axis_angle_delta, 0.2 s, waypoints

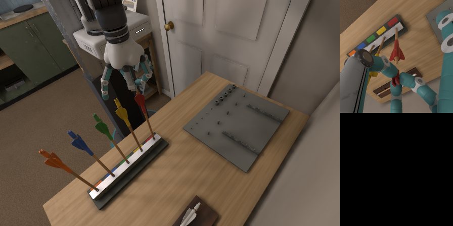R 497 -159 379, 0 0 -100, 100 -1 0, 7, tips 0 -11 132, 89 -29 145, 6 9 132, -7 10 132, -89 -29 145. Base. Camera 889 -357 718, -50 41 -76, 72 68 -11

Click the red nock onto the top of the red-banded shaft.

position: -0.3 0.3 -0.8; rotation: 0.59 -0.14 -0.80 0.6; gripper: 0.0; thumb: 0.0 0.5 -0.4; index: 0.0 0.0 0.0; middle: -0.3 -0.4 -0.3; ring: 0.3 -0.4 -0.3; little: 0.0 0.0 0.0
base: 0.0 -0.1 0.0
